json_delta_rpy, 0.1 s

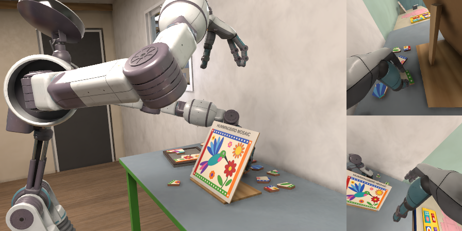R 648 -243 547, 0 0 -100, 100 0 0, 119, tips 21 -14 152, 30 130 154, 6 130 155. L 845 19 47, -22 -12 -97, -44 90 -1, 13, tips 21 -38 153, 22 -90 155, 9 -54 82. Base. Camera 221 -1223 538, 23 96 -16, 97 -24 -6

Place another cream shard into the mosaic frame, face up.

{"left": {"position": {"x": 0.7, "y": -0.4, "z": 1.6}, "grip": 0.00, "middle": {"middle_x": 0.0, "middle_y": -1.1, "middle_z": -0.6}}}
